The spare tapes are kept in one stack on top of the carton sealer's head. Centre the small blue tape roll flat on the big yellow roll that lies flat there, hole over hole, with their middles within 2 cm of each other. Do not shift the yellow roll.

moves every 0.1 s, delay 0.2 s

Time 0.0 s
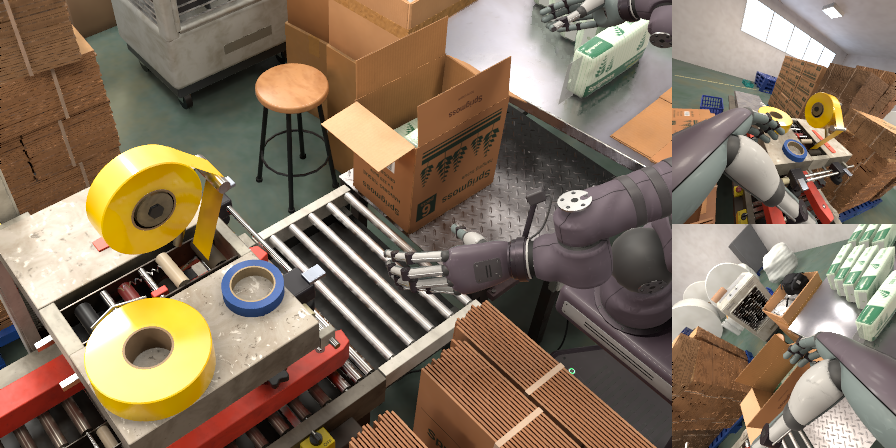C547 R612737614408539495511536593114t515476637i521609641m504609641r487610636l472611618e724684529 L535739460446549568582512556114t515524637i521391641m504391641r487390636l472389618e668690464

hold
L495502502500499500500
L487507504500497499500
L475513507499494498500
L464518509499491497500
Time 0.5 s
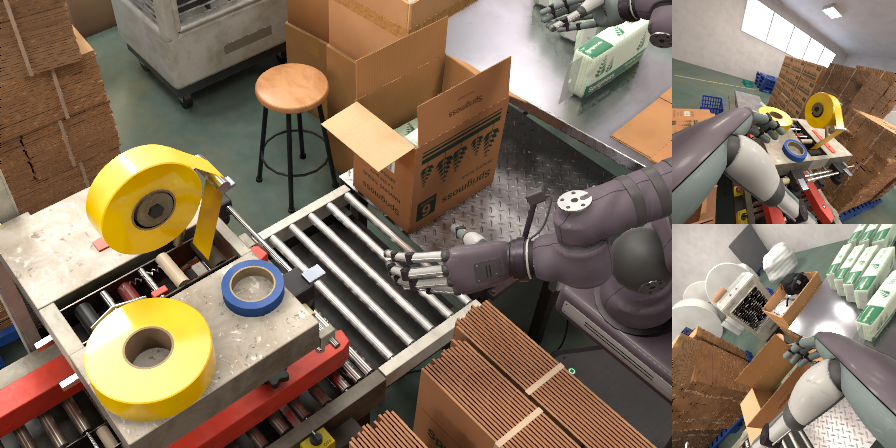C547 R612737614408539495511536593114t515476637i521609641m504609641r487610636l472611618e724684529 L535739460446549568582512556114t515524637i521391641m504391641r487390636l472389618e667690464

L455522511498489496500
L449525514497487496500
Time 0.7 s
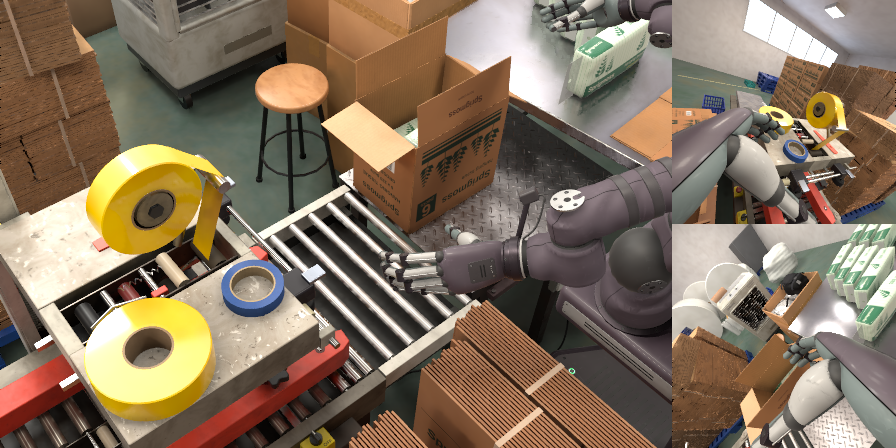C547 R612737614408539495511536593114t515476637i521609641m504609641r487610636l472611618e723684528 L531740461445550567581511558114t515524637i521391641m504391641r487390636l472389618e665689463

L446527515497485495500
L445529516497483495500
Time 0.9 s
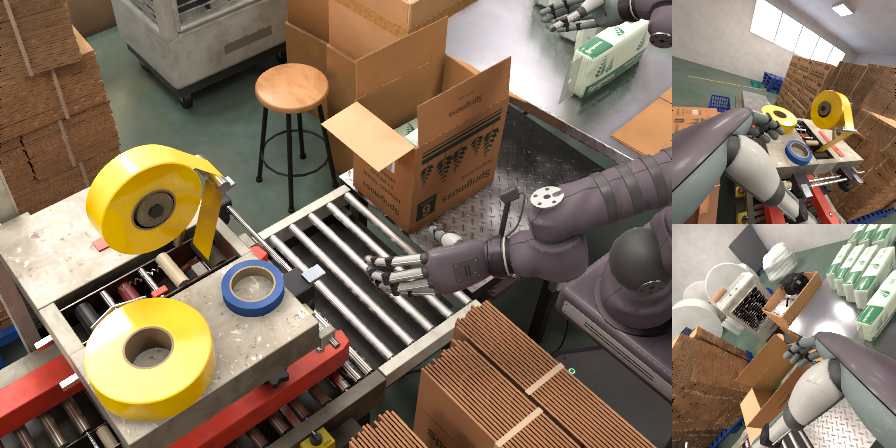C547 R612737614408539495511536593114t515476637i521609641m504609641r487610636l472611618e723684528 L525744462442552563578510562114t515524637i521391641m504391640r487390636l472389618e659687461

L444529516497482496500e435495495
L444529516497482496500e432499494
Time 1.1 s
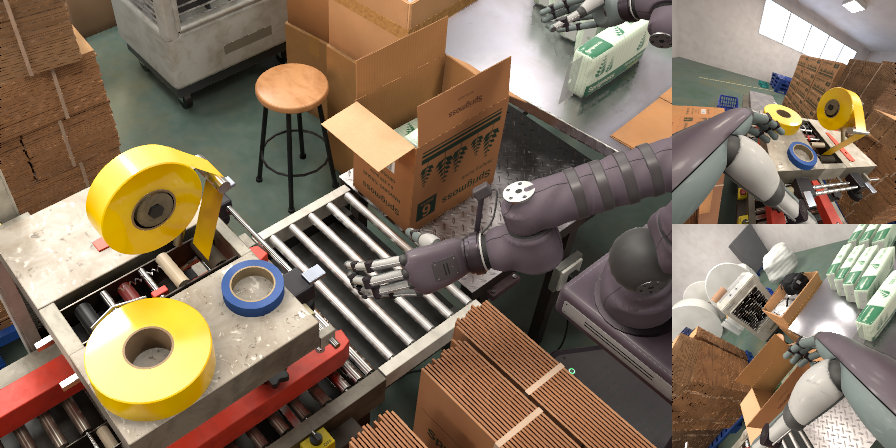C547 R611737614408539495511536593114t515476637i521609641m504609641r487610636l472611618e723684528 L516748464439554558573509568114t515524637i521391641m504391640r487390636l472389618e650685460

L444529517497482497500
L444529517497481497500
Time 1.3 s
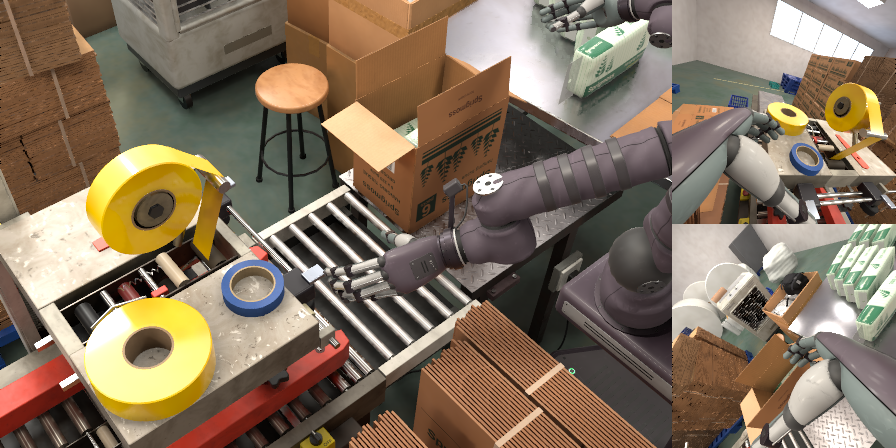C547 R611737614408539495511536593114t515476637i521609641m504609641r487610636l472611618e723684528 L507753466436557552567508574114t515524637i521391641m504391640r487390636l472389618e640684460

L447528517497481498500
L451525516497482499500
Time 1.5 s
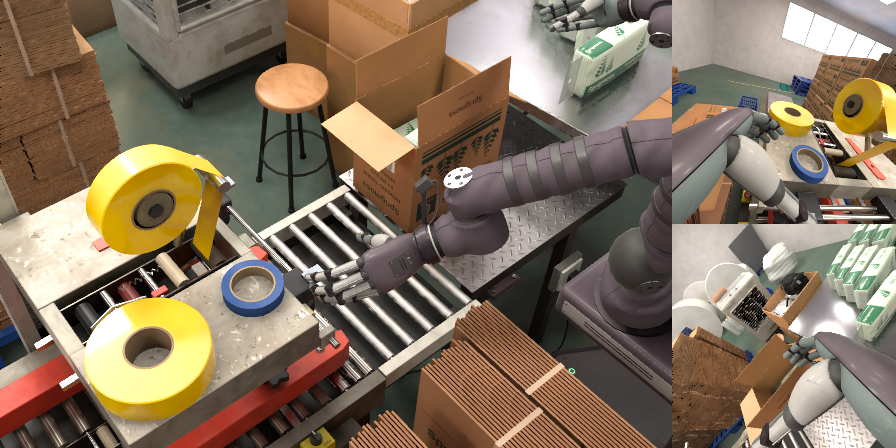C547 R611737614408539495511536593114t515476637i521609641m504609641r487610636l472611618e723684528 L498758468432559544560508580114t515524637i521391641m504391640r487390636l472389618e630684459

L460521514497485499500
L470516511497488499500
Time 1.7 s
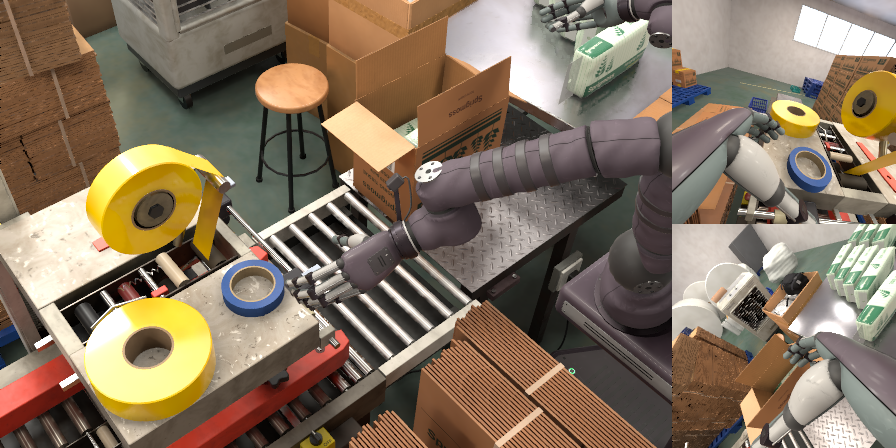C547 R611737614408539495511536593114t515476637i521609641m504609641r487610636l472611618e723684528 L489762470429561536551509585114t515524637i521391641m504391640r487390636l472389618e618686459

L481511507498491500500
R502499500 L490505504
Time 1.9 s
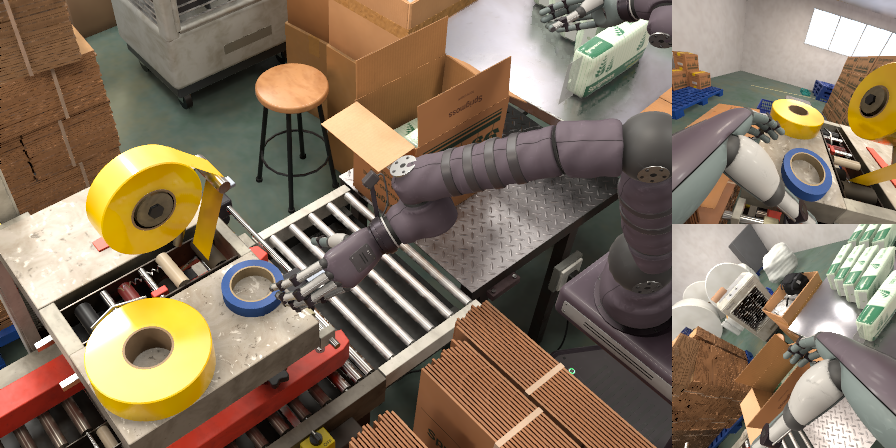C547 R611737614408539495511536593114t515476637i521609641m504609641r487610636l472611618e723684528 L482766472427562529544510590114t515524637i521391641m504391640r487390636l472389618e608688461

hold
hold
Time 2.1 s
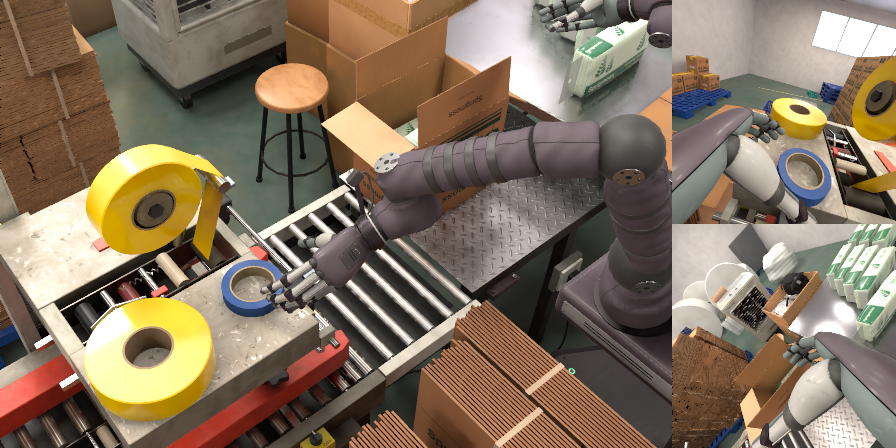C547 R611737614408539495511536593114t515476637i521609641m504609641r487610636l472611618e723684528 L477769473426563524539511592114t515524637i521391641m504391640r487390636l472389618e602690461

hold
hold
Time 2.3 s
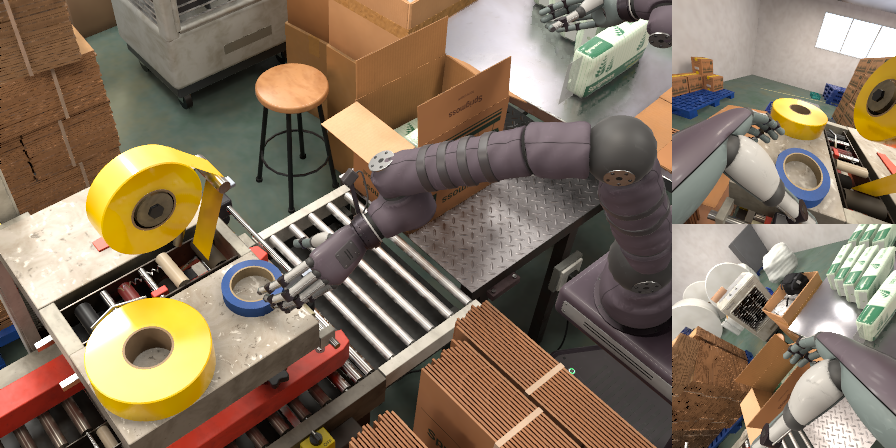C547 R611737614408539495511536593114t515476637i521609641m504609641r487610636l472611618e723684528 L476769473425562522537511592114t515524637i521391641m504391640r487390636l472389618e600691462

hold
hold
L502498500
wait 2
L502498500
hold
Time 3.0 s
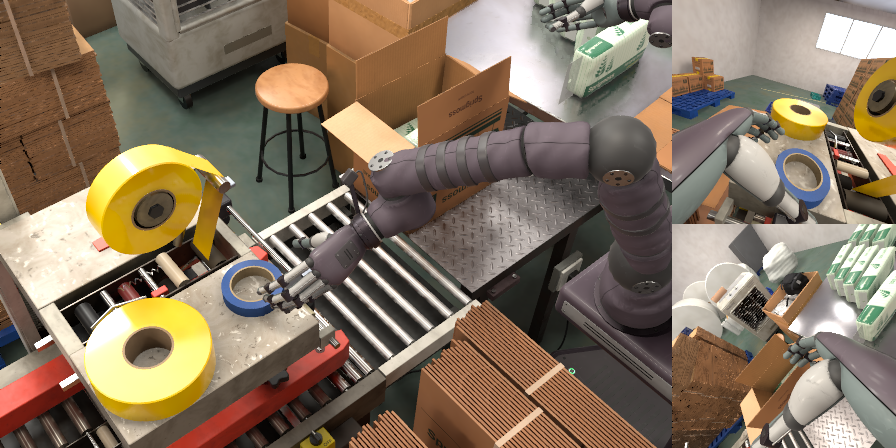C547 R611737614408539495511536593114t515476637i521609641m504609641r487610636l472611618e723684528 L476769473425562522536511592114t515524637i521391641m504391640r487390636l472389618e600691462

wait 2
L495505499499500499500
L487512499499500497500
L476521499498499496500
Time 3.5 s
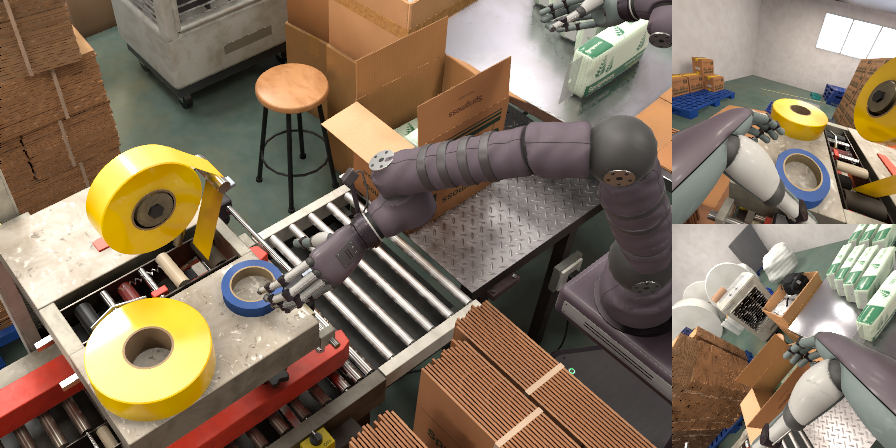C547 R611737614408539495511536593114t515476637i521609641m504609641r487610636l472611618e723684528 L476769473425562522536511592114t515524637i521391641m504391640r487390636l472389618e600690462

L469526501498499495500
L468527503498499496500
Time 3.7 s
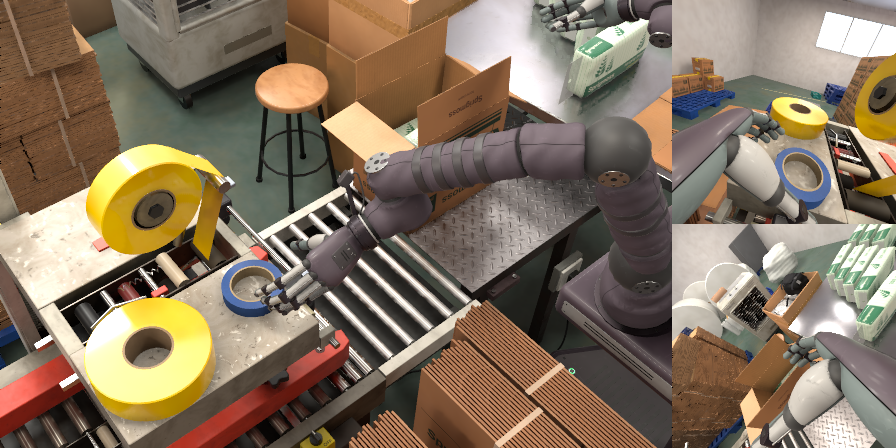C547 R611737614408539495511536593114t515476637i521609641m504609641r487610636l472611618e723684528 L474771473426564522537511592114t515524637i521391641m504391640r487390636l472389618e598691462

L472523504499500497500
L479517505
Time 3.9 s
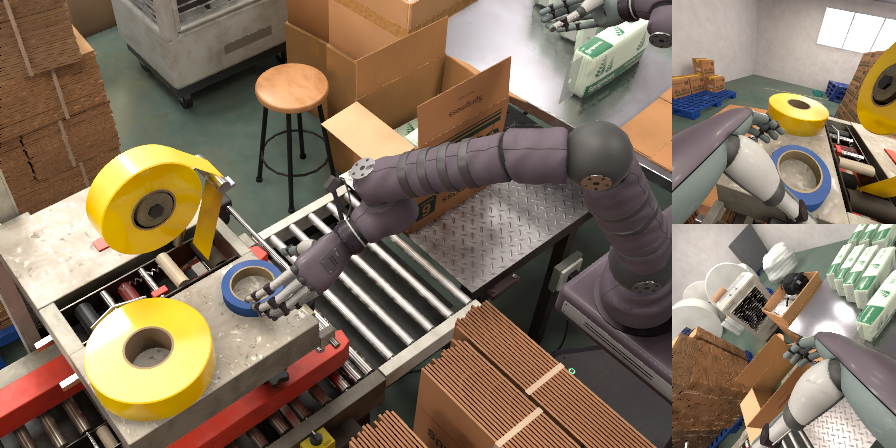C547 R611737614408539495511536593114t515476637i521609641m504609641r487610636l472611618e723684528 L469776473428566520536511592114t515524637i521391641m504391640r487390636l472389618e593694463

L487510504t500495502i500506500m500506500r500506500l501504502
L493505503t500489502i500512500m500512500r500512500l501510503
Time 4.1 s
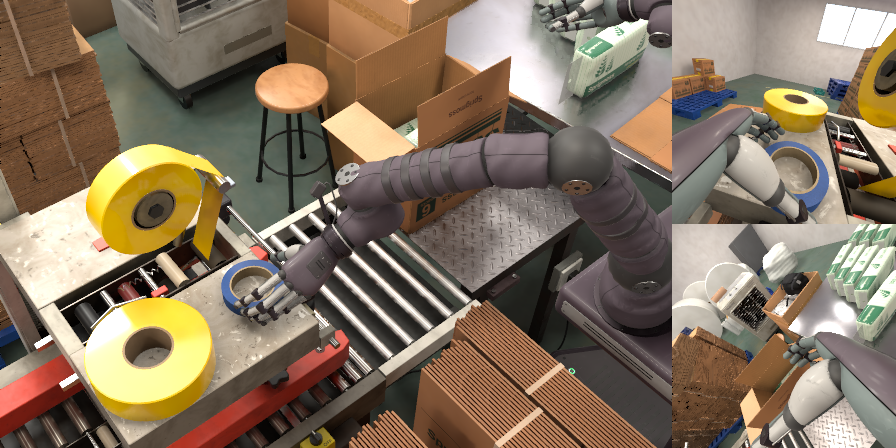C547 R611737614408539495511536593114t515476637i521609641m504609641r487610636l472611618e723684528 L464780474429568520536511592114t515524637i521391641m504391640r487390636l472389618e587697464

L498502501t500489502i500512500m500512500r500512500l500510502
Lt500501500i500512500m500499500r500512500l500512500
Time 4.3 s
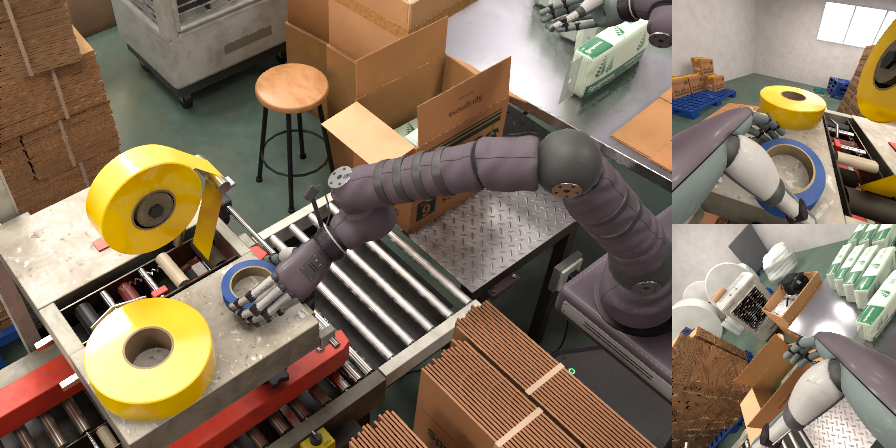C547 R611737614408539495511536593114t515476637i521609641m504609641r487610636l472611618e723684528 L462782474429568520537511592112t515522638i521395641m504394640r488394636l472392619e584699464

Lt500494502i500500501m500501500r500501500l500502499
Lt499483504i499501501m500503500r500501500
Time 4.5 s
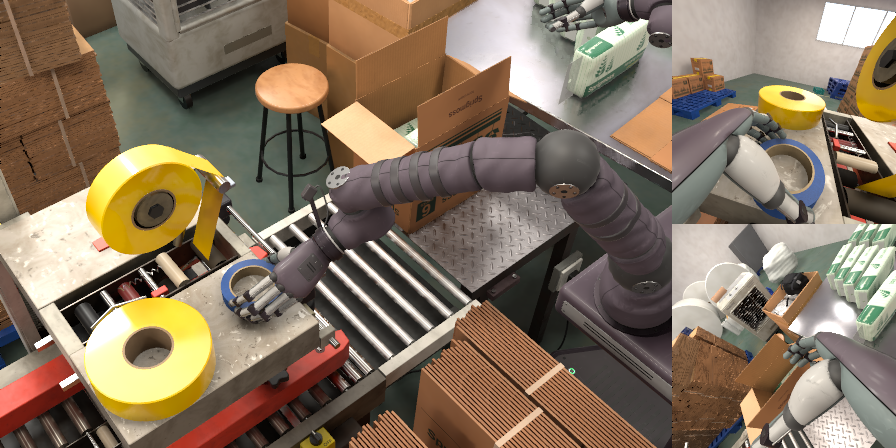C547 R611737614408539495511536593114t515476637i521609641m504609641r487610636l472611618e724684529 L462782474429568520537511592102t515518639i521402641m504398640r487400636l473400621e583699465

Lt499474505i499506501m500506500r500503500
L501500500t500477504i499511500m500508500
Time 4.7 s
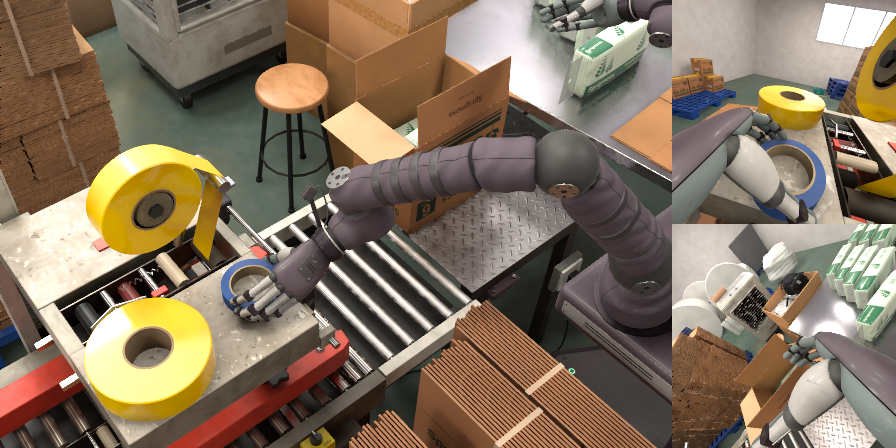C547 R611737614408539495511536593114t515476637i521609641m504609641r487610636l472611618e723684528 L462782474429568520537511592104t516519639i521403641m504398640r487400636l473403621e583700465

Li499511500m500511500
L501498500r501507501
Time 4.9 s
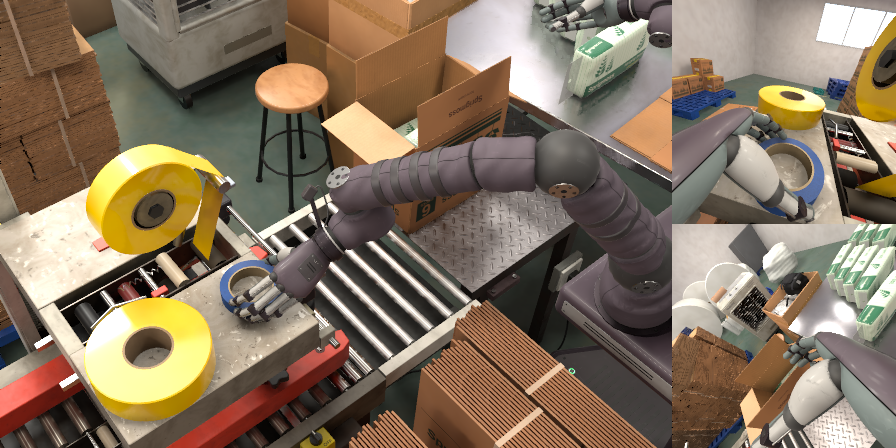C547 R611737614408539495511536593114t515476637i521609641m504609641r487610636l472611618e723684528 L462782474429568520537512592100t516515640i521403641m504396640r487399635l473401620e583700465

L501490500t499480503
L501478500
L499462498500500500500
L496451494
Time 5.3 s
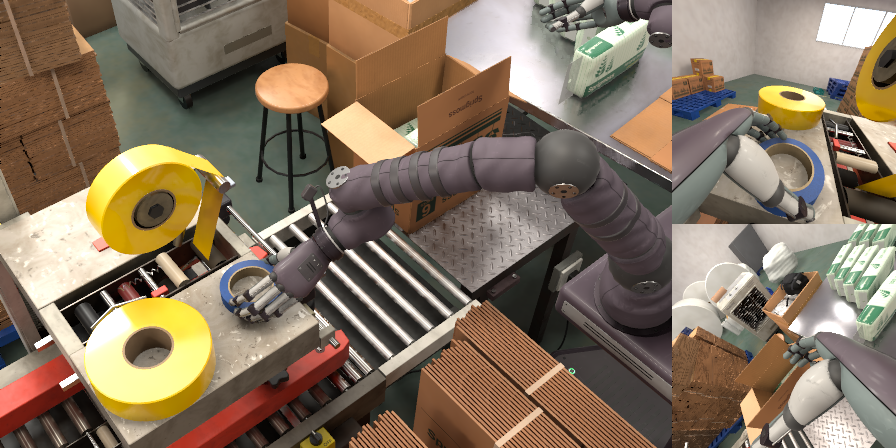C547 R611737614408539495511536593114t515476637i521609641m504609641r487610636l472611618e723684528 L462782474429568520537511592100t516515640i521403641m504397640r487399636l473401620e583700465

L486447484500499500500
L476450473
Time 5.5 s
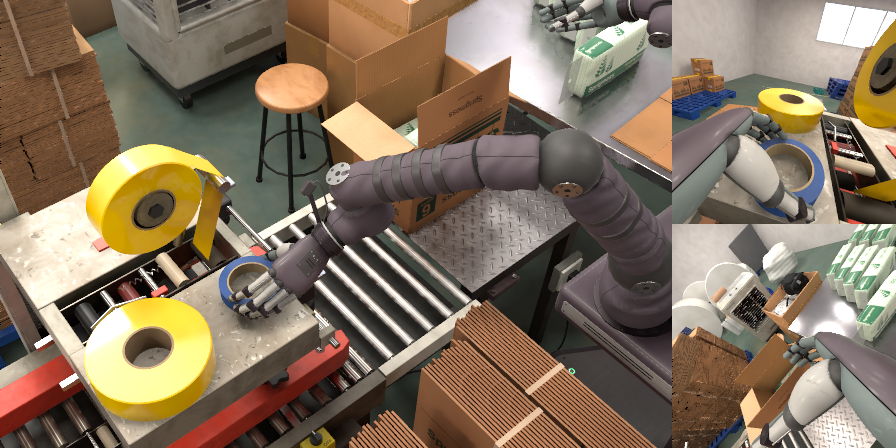C547 R611737614408539495511536593114t515476637i521609641m504609641r487610636l472611618e723684528 L461778474429568520537511592100t516515640i521404641m503397641r487399636l473401620e585698464

L464459462500498500500
L457470454500497500500
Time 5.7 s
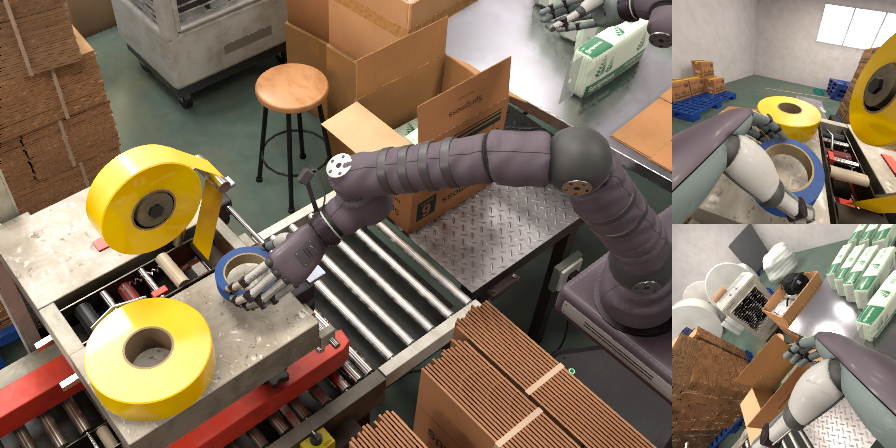C547 R611737614408539495511536593114t515476637i521609641m504609641r487610636l472611618e724684529 L460769473429568519536511593100t516515640i521404641m503397641r487399636l473401620e587697464

L453482450500495501500
L451490448500495501500
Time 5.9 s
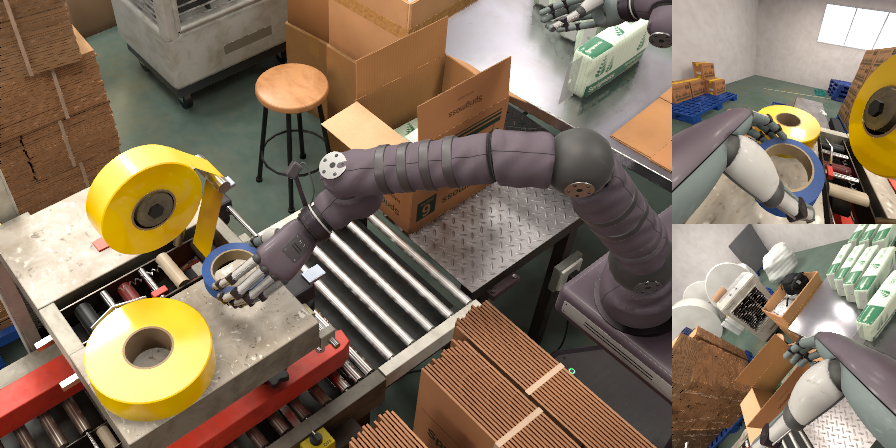C547 R611737614408539495511536593114t515476637i521609641m504609641r487610636l472611618e723684529 L455763468429568519535511593100t516515640i521404641m503397641r487399636l473401620e587698463

L451496447500495501500
L452501448500495501500
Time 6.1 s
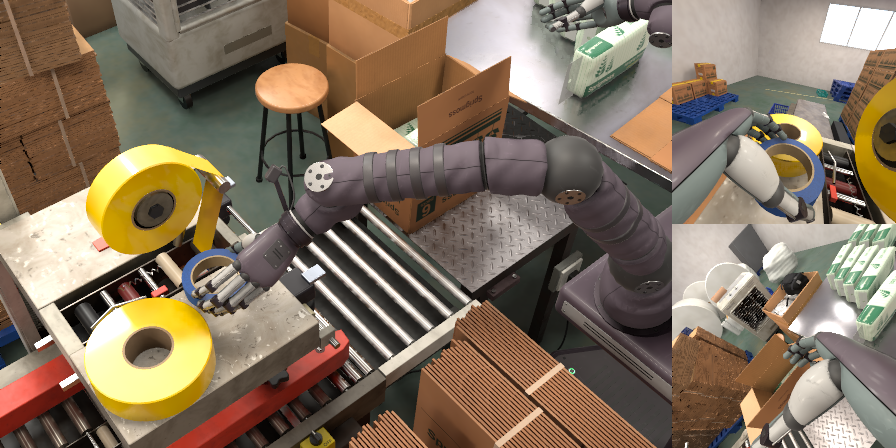C547 R611737614408539495511536593114t515476637i521609641m504609641r487610636l472611618e724684528 L447759460429568517533511594100t516515640i521404641m503397641r487399636l473401620e582701461

L456505452500495501500t498480503r501505500
L462508459500495501500
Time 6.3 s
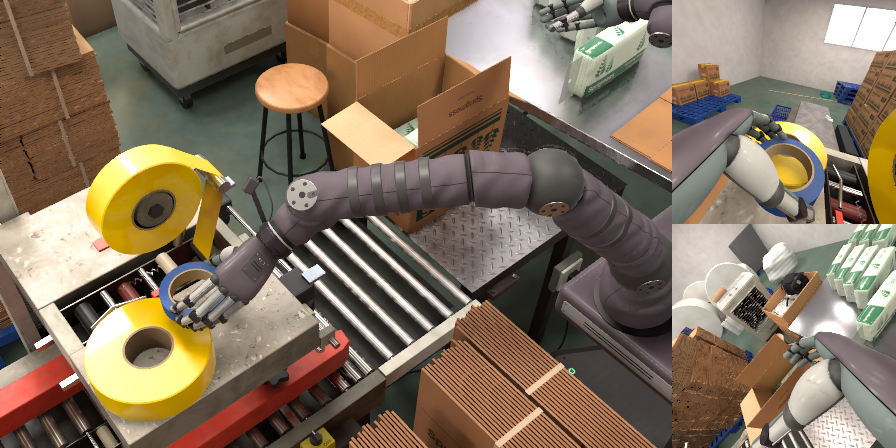C547 R611737614408539495511536593114t515476637i521609641m504609641r487610636l472611618e724684528 L439759452429568515531511594100t516515640i521404641m503397641r487399636l473401620e576706460

L471509468
L479508476500497501500
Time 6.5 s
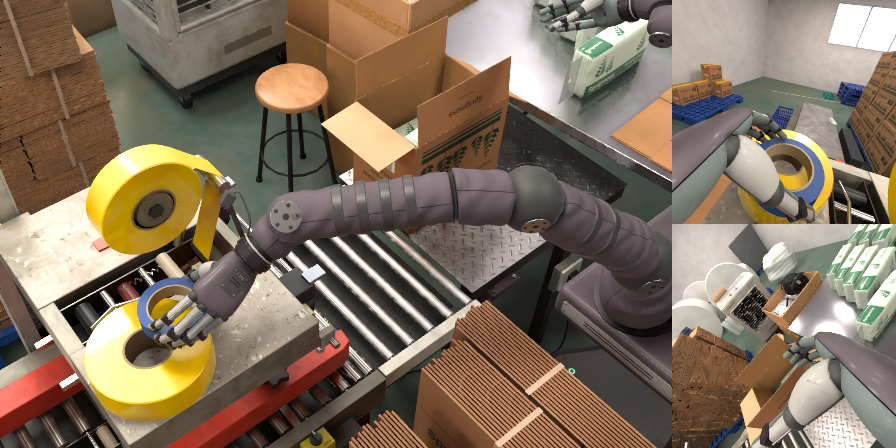C547 R611737614408539495511536593114t515476637i521609641m504609641r487610636l472611618e724684529 L432759444428568514528511595100t516515640i521404641m503397641r487399636l473401620e570713458

L488505485
hold
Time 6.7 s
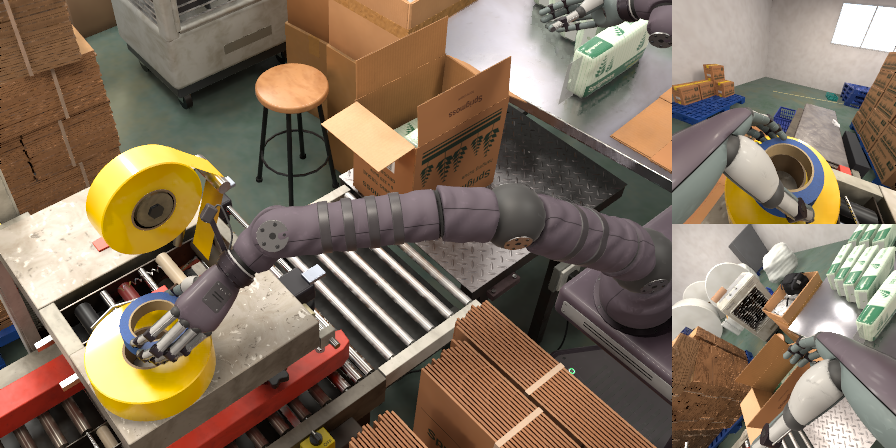C547 R611737614408539495511536593114t515476637i521609641m504609641r487610636l472611618e724684529 L426761438428568512526511596100t515515640i521404641m503397641r487399636l473401620e565720456

L499500497
hold
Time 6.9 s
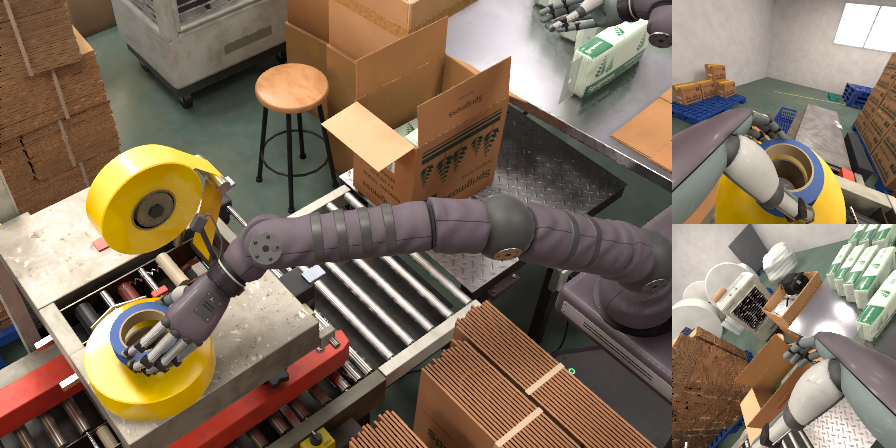C547 R611737614408539495511536593114t515476637i521609641m504609641r487610636l472611618e724684529 L423762435428568511525511596100t515515640i521404641m503397641r487399636l473401620e562724456

hold
hold
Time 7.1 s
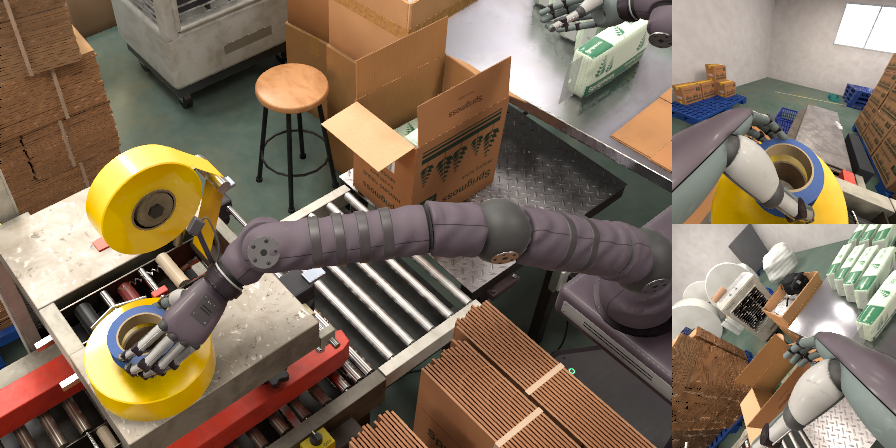C547 R611737614408539495511536593114t515476637i521609641m504609641r487610636l472611618e724684529 L423762434428568511525511596100t515515640i521404641m503397641r487399636l473401620e562725455

L502502501
L502506502
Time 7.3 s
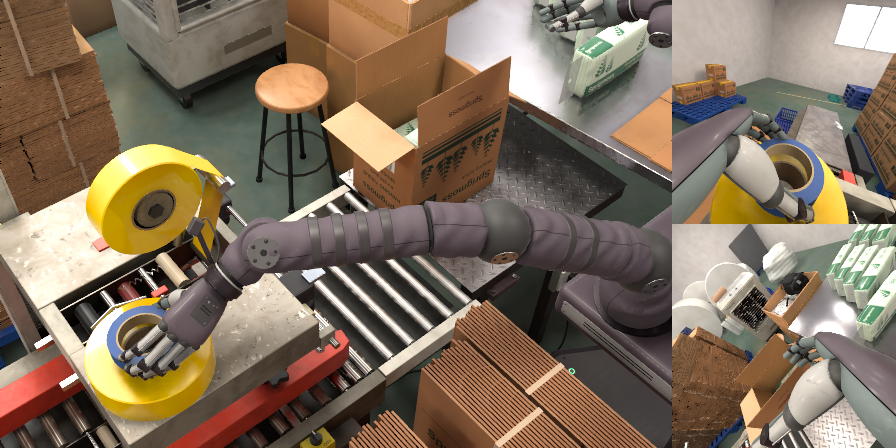C547 R611737614408539495511536593114t515476637i521609641m504609641r487610636l472611618e724684529 L423763434427568511525511596100t515515640i521404641m503397641r487399636l473401620e562726455

L502510502
L502512502
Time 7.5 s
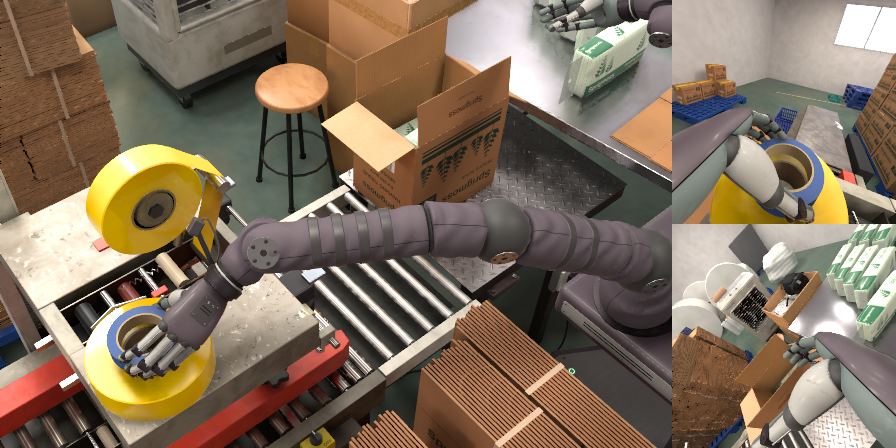C547 R611737614408539495511536593114t515476637i521609641m504609641r487610636l472611618e724684529 L423763434427568511525511596100t515515640i521404641m503397641r487399636l473401620e562726456

L502510502
L502507501
